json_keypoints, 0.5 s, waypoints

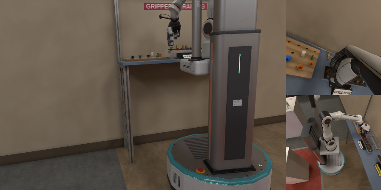R 545 163 976, 1 0 -100, 99 -12 1, 30, tips 21 41 176, 34 92 178, 9 92 178, -14 57 94, -31 56 85. Base. Camera -1203 552 934, 97 -7 -21, -9 -100 -5
{"arm": {"points": [543.7, 162.8, 1095.8, 520.1, 166.0, 975.6, 569.7, 160.2, 976.1], "thumb": [21.2, 40.9, 176.5], "index": [33.9, 92.3, 178.2], "middle": [8.8, 92.1, 177.6], "ring": [-14.1, 56.8, 94.2], "little": [-30.6, 55.5, 85.0]}, "base": [0.0, 0.0, 0.000]}

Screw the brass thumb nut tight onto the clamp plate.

{"arm": {"points": [542.5, 162.0, 1095.7, 519.5, 161.2, 975.3, 569.4, 165.6, 976.1], "thumb": [21.3, 40.6, 176.5], "index": [33.9, 92.3, 178.3], "middle": [8.8, 92.0, 177.7], "ring": [-14.8, 56.9, 93.7], "little": [-30.0, 55.6, 85.4]}, "base": [0.1, 0.0, 0.000]}
